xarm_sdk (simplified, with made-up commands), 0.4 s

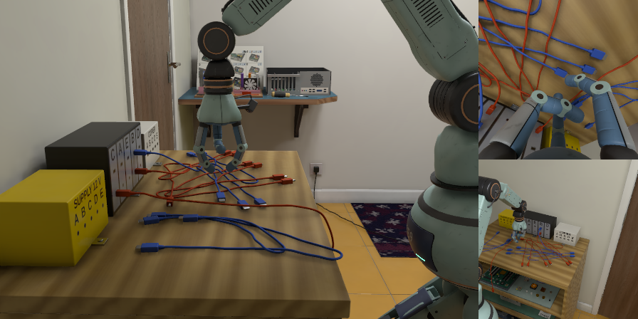R 467 13 896, -1 1 -100, -19 98 1, 32, tips 0 28 102, 18 10 146, -20 11 146. Base. Camera 405 944 1160, 2 -96 -26, -100 -2 -1
arm.set_servo_cartesian([466.7, 13.1, 896.1, 179.2, -0.2, -169.0])
arm.set_gripper_position(193)
arm.move_thumb(0.0, 28.4, 102.1)
arm.move_index(18.5, 10.1, 146.4)
arm.move_middle(-20.0, 11.3, 146.4)
base.move(0.0, 0.0, 0.0)

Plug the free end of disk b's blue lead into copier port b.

arm.set_servo_cartesian([470.0, 8.7, 847.1, 178.8, -0.5, -167.4])
arm.set_gripper_position(192)
arm.move_thumb(0.0, 28.3, 102.1)
arm.move_index(18.9, 9.6, 146.6)
arm.move_middle(-20.0, 11.4, 146.3)
base.move(-0.1, -0.1, 0.0)
